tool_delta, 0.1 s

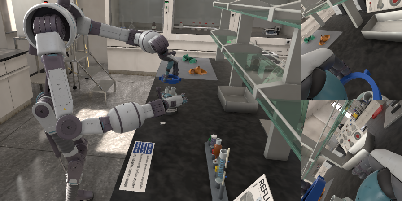R 148 546 1400, -5 9 99, 99 11 4, 119, tips 21 -14 152, 30 128 154, 6 130 154. L 142 466 1516, 0 100 1, -58 0 -82, 115, tips 21 15 151, 29 -123 156, 6 -119 155. Base. Camera 1512, 1 39 92, 100 -3 0

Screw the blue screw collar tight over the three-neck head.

R492501501t500500500i500502500m500500500 L500499506500500500485t500491503i499502501m500506500 B500500500
